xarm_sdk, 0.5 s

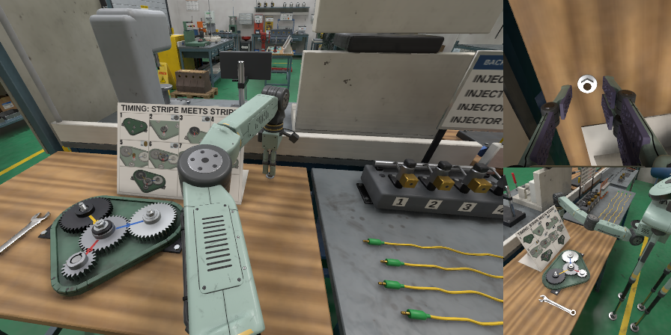R 881 93 47, 0 0 -100, -100 8 0, 41. Base. Camera 242 20 484, 80 18 -57, 22 -98 0
arm.set_servo_cartesian([880.5, 92.8, 46.6, -180.0, -0.1, -94.9])
arm.set_gripper_position(287)
base.move(0.0, 0.0, 0.0)

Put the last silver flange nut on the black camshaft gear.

arm.set_servo_cartesian([880.3, 93.7, 24.8, -180.0, -0.1, -93.7])
arm.set_gripper_position(216)
